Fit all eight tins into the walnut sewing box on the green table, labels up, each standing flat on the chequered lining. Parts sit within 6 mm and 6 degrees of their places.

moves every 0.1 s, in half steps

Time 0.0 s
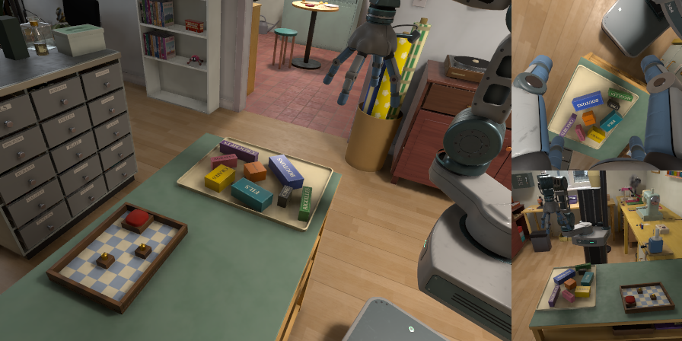C535 R575570444500600500436500423160t500407658i593500658m500593658r407500658e636514413

hold
R500494500
R500480500e500482500
R500464500e500464500
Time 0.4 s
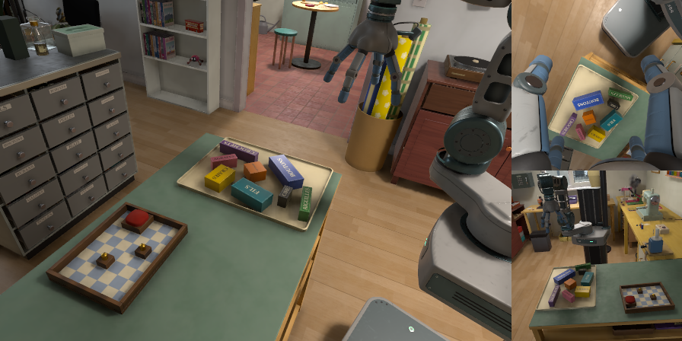C535 R575568444500600500436500423160t500407658i593500658m500593658r407500658e636513412

R500452500e500454500
R500456500e500454500
R500468500e499466502
R500486500e499484502
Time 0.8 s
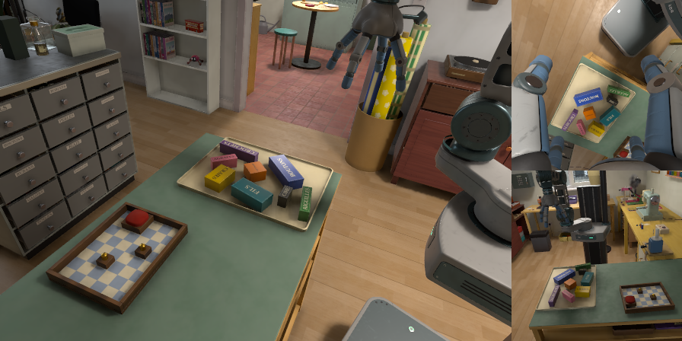C535 R575560444500600500436500423160t500407658i593500658m500593658r407500658e636504412

hold
hold
R500500500
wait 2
B499500504
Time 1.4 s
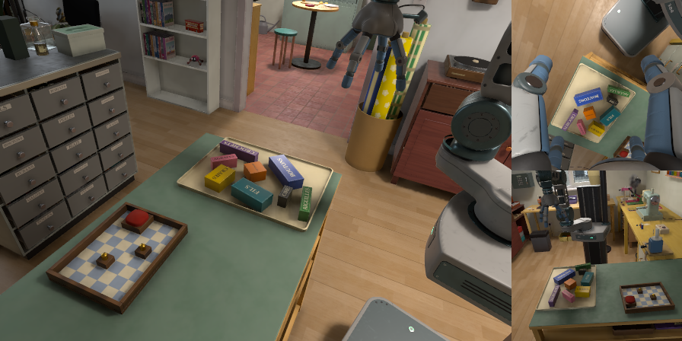C535 R575560444500600500436500423160t500407658i593500658m500593658r407500658e636504413

B498500515
B496500531
R499498497 B493500546
B491500557
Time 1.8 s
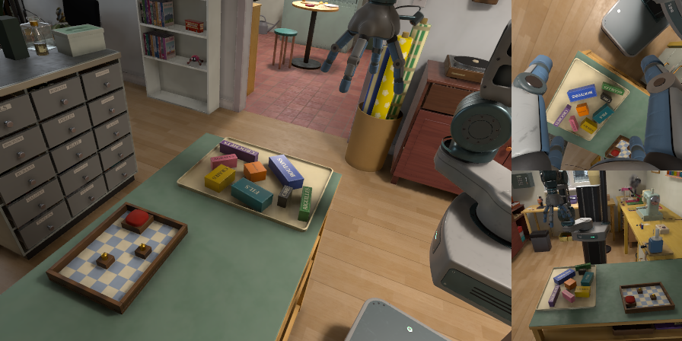C535 R570560436500600500442500418160t500407658i593500658m500593658r407500658e633504409

R499498497 B490499565
B489499570
B489499572
B489499570
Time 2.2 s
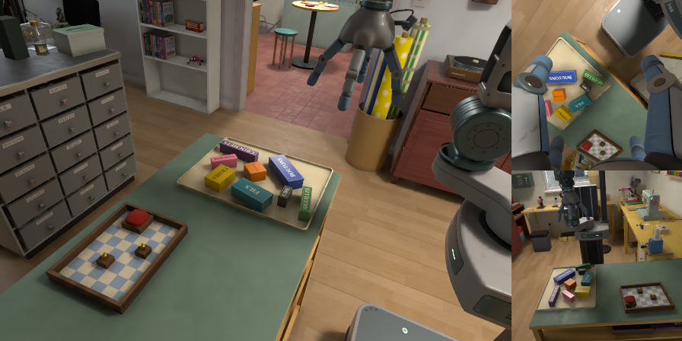C535 R560560413500600500461500408160t500407658i593500658m500593658r407500658e628504400

B490499566
B491499558
B493500547
R502500501 B495500534
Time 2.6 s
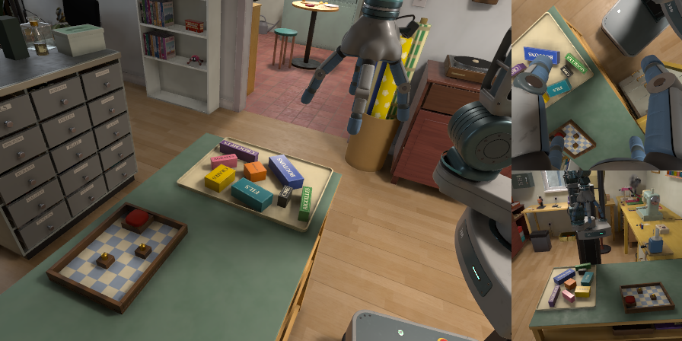C535 R556560392500600500478500403160t500407658i593500658m500593658r407500658e625504392

B497500520
R501502503 B500500510
B508500514
B519500531
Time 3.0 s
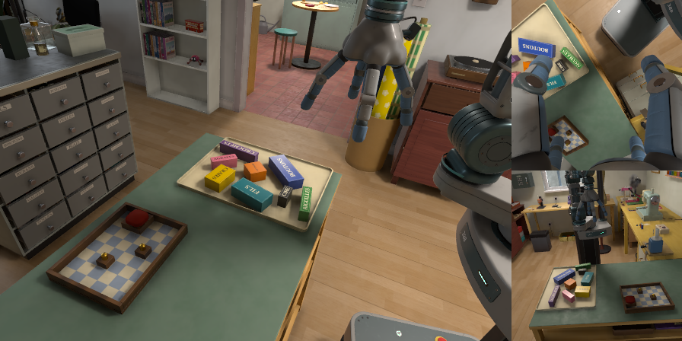C535 R555559387499600500482500402160t500407658i593500658m500593658r407500658e623504390

B529501550
R495502496 B534502561
B535502562
B531502554
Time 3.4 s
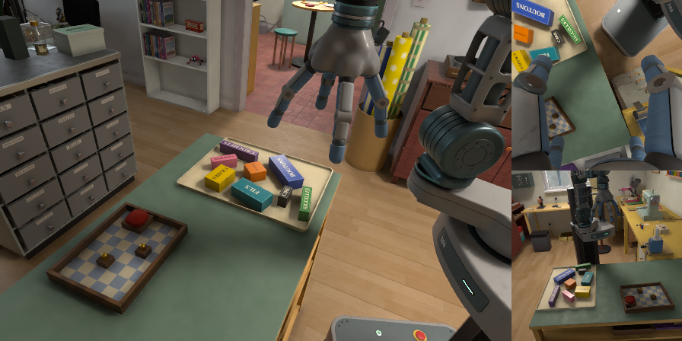C535 R537560368500600500499500400160t500407658i593500658m500593658r407500658e605504383

B524501541
R502498501 B513500522
R503498504 B505500502
B506500484
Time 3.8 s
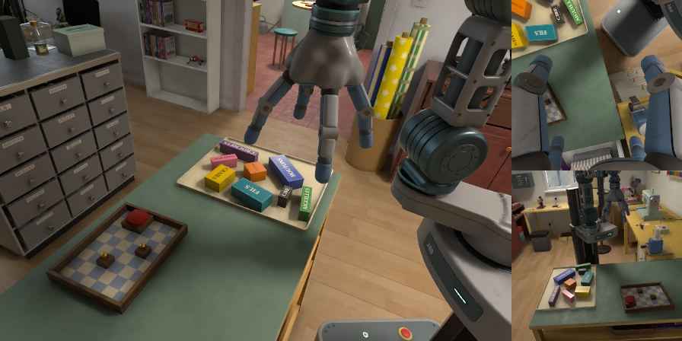C535 R530560359500600500507500400160t500407658i593500658m500593658r407500658e596504379

B512500468
R495502502 B519499455
R498502504 B524499444
B527499436
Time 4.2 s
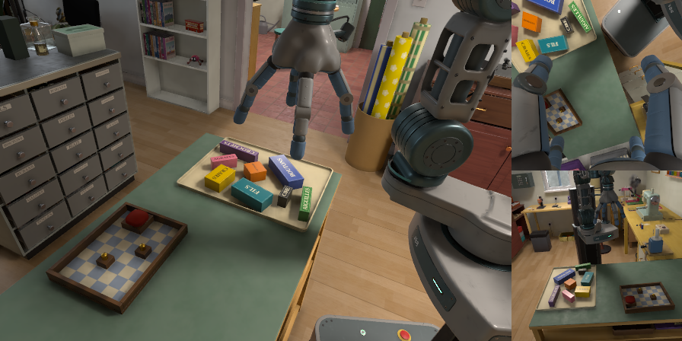C535 R523560374500600500495500400160t500407658i593500658m500593658r407500658e591504385

B530498431
B531498428
B530498431
B528498437
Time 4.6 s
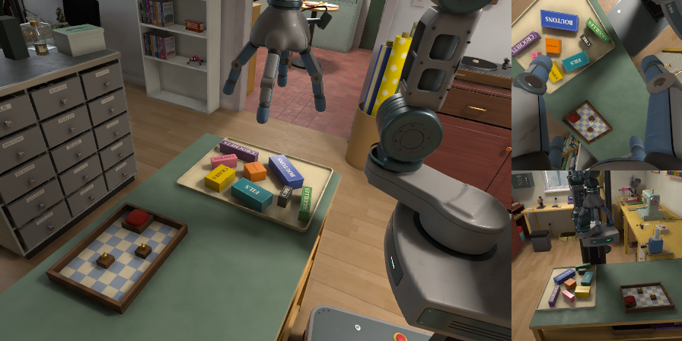C535 R516560401500600500473500404160t500407658i593500658m500593658r407500658e585504397

B524499445
B519499457
B513499470
R501498498 B507500484
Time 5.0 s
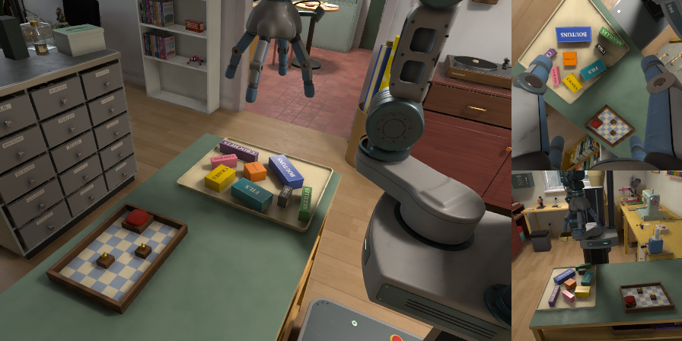C535 R515560419500600500460500408160t500407658i593500658m500593658r407500658e582504405

R499498497
hold
hold
hold
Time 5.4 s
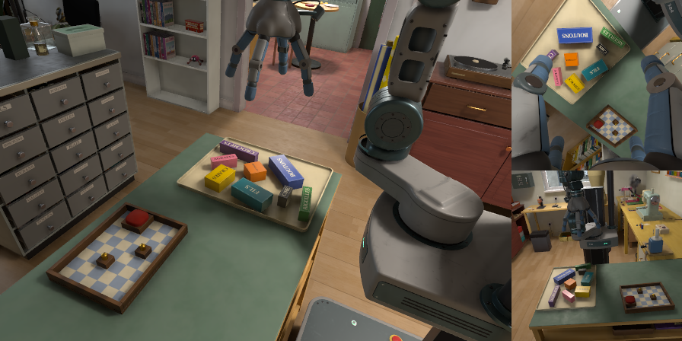C535 R514560419500600500460500408160t500407658i593500658m500593658r407500658e582504406

hold
Ri503500499r497500499
Ri511500495r489500495
Ri518500490r482500490
Ri521500487r479500487
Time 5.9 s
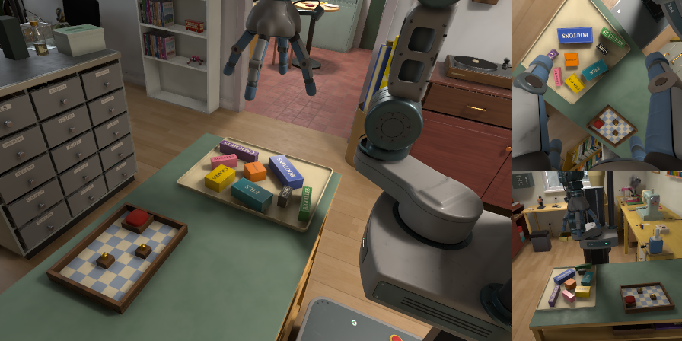C535 R514560419500600500460500408160t500407658i602500654m500593658r398500654e582504406

hold
Ri513500491r487500491
Ri508500494r492500494
Ri507500494r493500494
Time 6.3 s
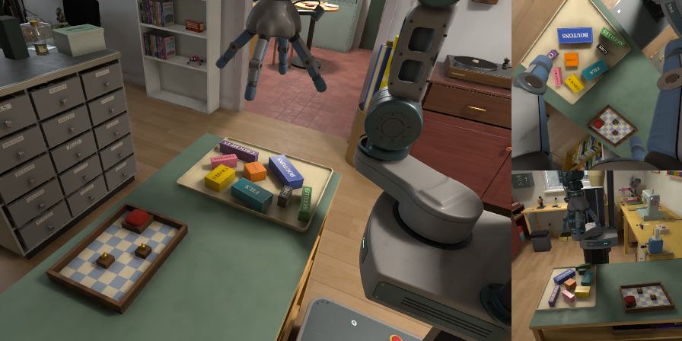C535 R514560419500600500460500408160t500407658i620500642m500593658r380500642e582504406

Rt500501500i504500496m500499500r496500496
R496502500t500512500i503500497m500488500r497500497e499500479
R496508500e499502442
R499516497500502500500t500511500m500489500e501504434
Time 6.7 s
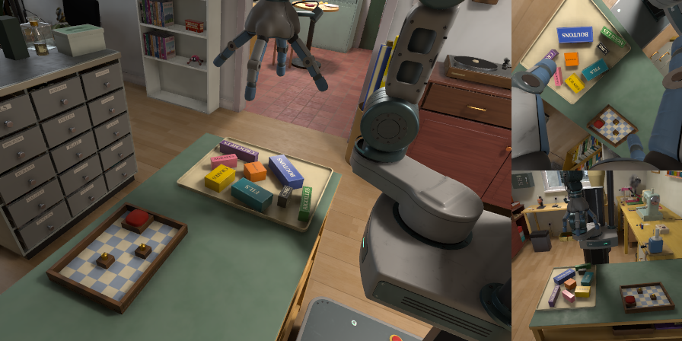C535 R514561420500600499460499409150t500416658i623500638m500585658r377500638e582504401

R504520495t500510499m500490499e501502456
R504528502502506501500t500511500m500489500
R500546504500506500500t500511500m500489500
R497556501501506498500t500512500m500489500
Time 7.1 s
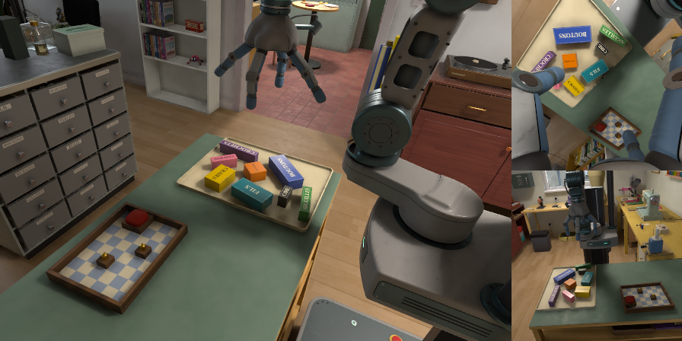C535 R514568420499600500457499410125t500429658i624500638m500573658r376500638e582504395

R497560501501506498500t500511500m500489500
R497562501502508501500t500511500m500489500
R497564501502508501500t500512500m500489500
R497566501500506500500t500512500m500489500
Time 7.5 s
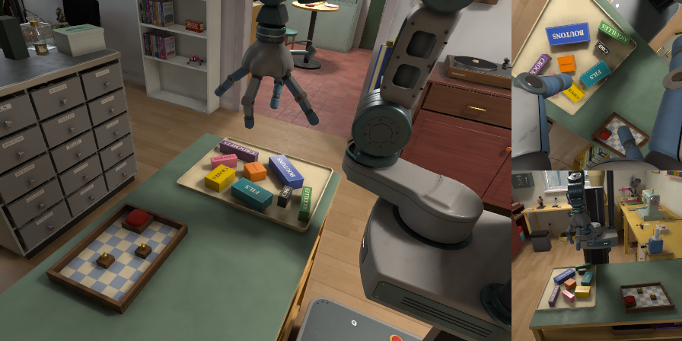C535 R513581420500600500452500412099t500442658i624500638m500560658r376500638e580504396

R497568501500506500500t500512500m500488500
R499570502500508500500t500512500m500488500
R499572502499508502500t500511500m500488500
R497576501501506503500t500506500m500489500
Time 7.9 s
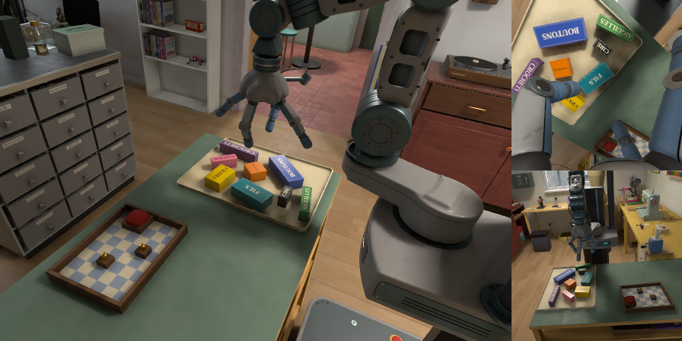C535 R513596420500600500448500415071t500457658i624500638m500547658r376500638e575504398

R497578501502506501500t500504500m500494500
R497578501500506500500m500498499
R499580502500506500500t500506499i499500502m500493498r501500502
R499582502502508501500t500501500i501500500m500498500r499500500
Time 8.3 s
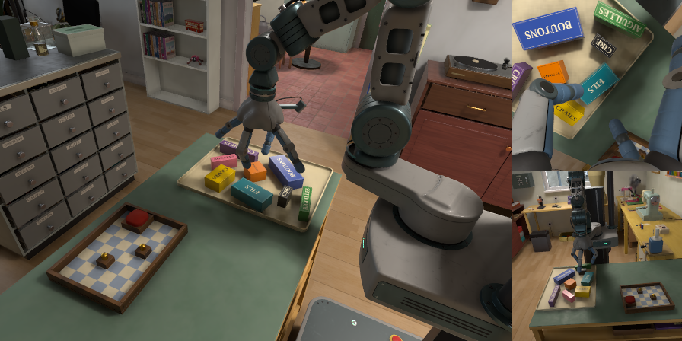C535 R512613421501600500444500417060t500462658i624500638m500541657r376500638e566504401

R500582500502508501500t500499500
R498574499
R499562502499504502500
R499544502
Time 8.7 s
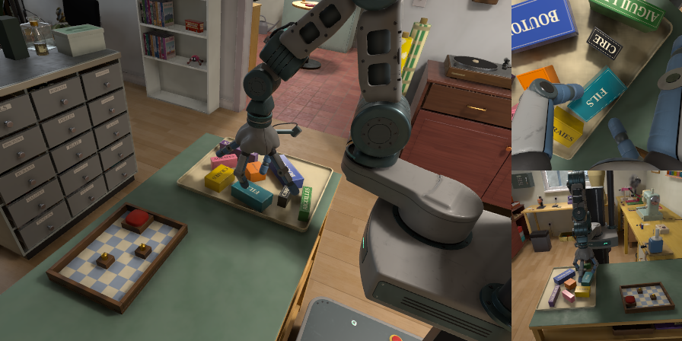C535 R512628421500600500440500420059t500461658i624500638m500539658r376500638e554507405

R500526500
R500512500500502500500
hold
hold
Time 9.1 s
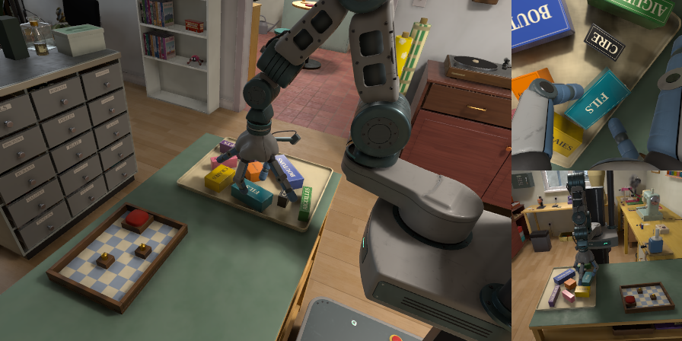C535 R512632421500600500439500421059t500461658i624500638m500539658r376500638e551508406

R500500500
hold
R500502500t500505500m500494500
R500512500
R500520500502500501500t500505500m500494500
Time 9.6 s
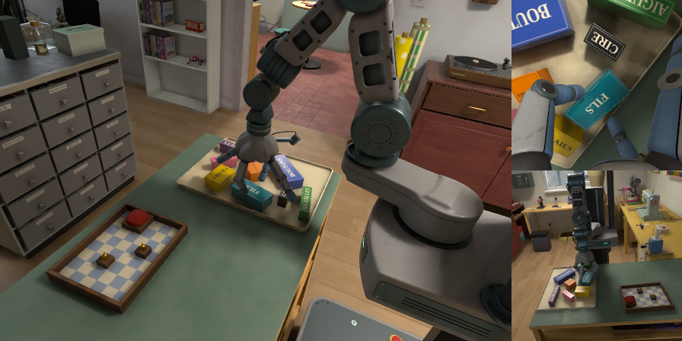C535 R512633421500600500439500421052t500464658i625500638m500536658r376500638e550509406

R497520501t500505500m500494500
R498512499t500505500m500494500
Rt500505500m500499500
Rt500503499m500495499
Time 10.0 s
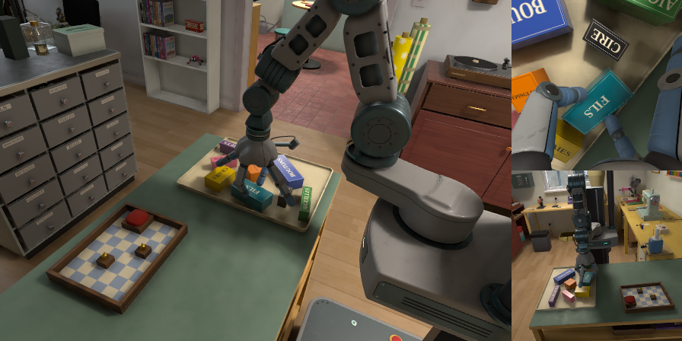C535 R511636421500600500439500421044t500468658i625500638m500531658r376500638e548510407

Rt500505498i497500502m500491497r503500502
Rt500506498i496500504m500489497r504500503
Rt500506498i495500504m500490497r505500504
Ri494500505r505500504
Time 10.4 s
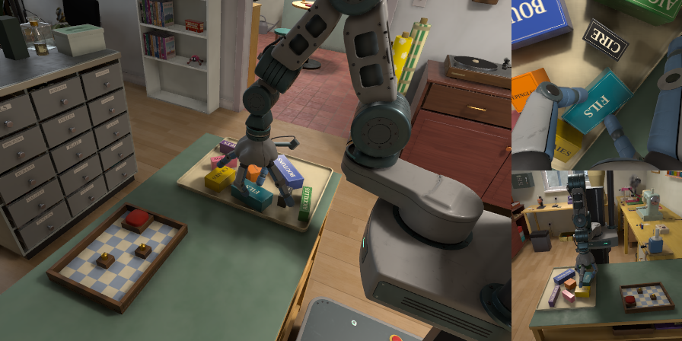C535 R511636421500600500439500421042t500469657i620500641m500530658r380500641e548510407

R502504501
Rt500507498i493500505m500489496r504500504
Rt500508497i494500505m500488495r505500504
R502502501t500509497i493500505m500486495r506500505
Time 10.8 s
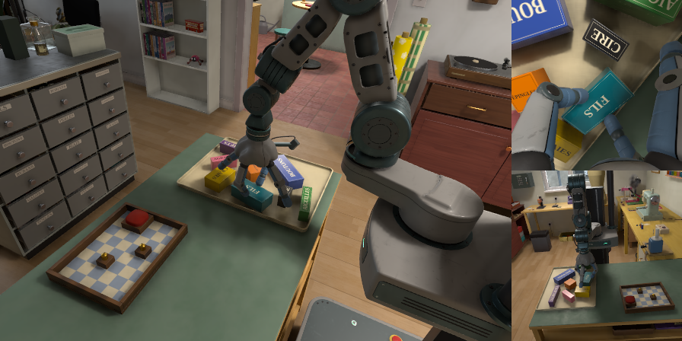C535 R511636421500600500439500421037t500472656i614500647m500528657r385500645e548510407

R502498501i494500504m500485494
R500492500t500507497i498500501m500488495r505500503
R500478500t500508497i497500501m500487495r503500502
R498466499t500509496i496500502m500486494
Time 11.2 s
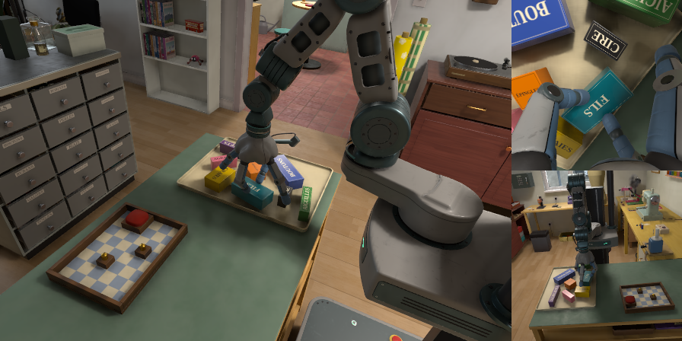C535 R512633421500600500439500421034t500473656i609500650m500526656r390500649e550509406

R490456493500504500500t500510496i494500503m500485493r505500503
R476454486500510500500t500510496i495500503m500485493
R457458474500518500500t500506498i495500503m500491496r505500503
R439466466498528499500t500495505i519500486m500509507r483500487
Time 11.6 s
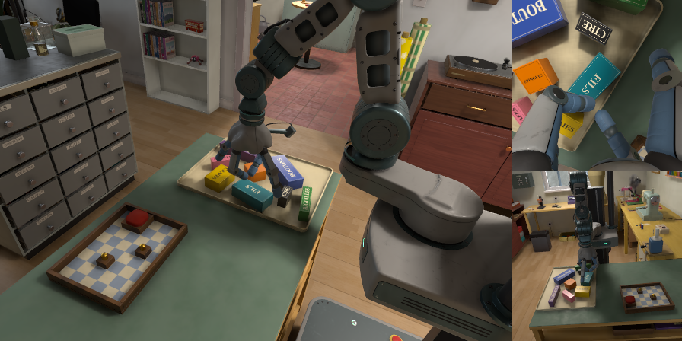C535 R505624417500600500432500427005t500485652i603500653m500509649r394500652e554507402

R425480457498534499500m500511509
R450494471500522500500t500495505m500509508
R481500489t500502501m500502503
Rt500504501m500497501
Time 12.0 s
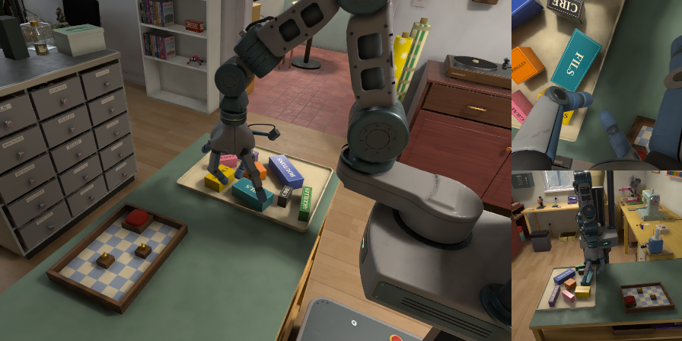C535 R497622412500600500423500436020t500480657i623500638m500519657r376500638e548508398

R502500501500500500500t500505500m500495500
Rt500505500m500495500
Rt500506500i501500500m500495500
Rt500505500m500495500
